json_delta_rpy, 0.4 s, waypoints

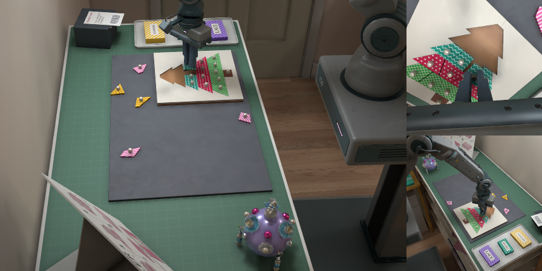R 526 -149 55, -1 0 -100, 72 -70 -1, 9. Camera 600 1119 924, -7 -74 -67, -100 7 3

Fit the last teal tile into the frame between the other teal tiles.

{"arm": {"position": {"x": -0.8, "y": 0.3, "z": -10.2}, "rotation": {"roll": -0.1, "pitch": -0.5, "yaw": 0.5}, "grip": 0.05}}
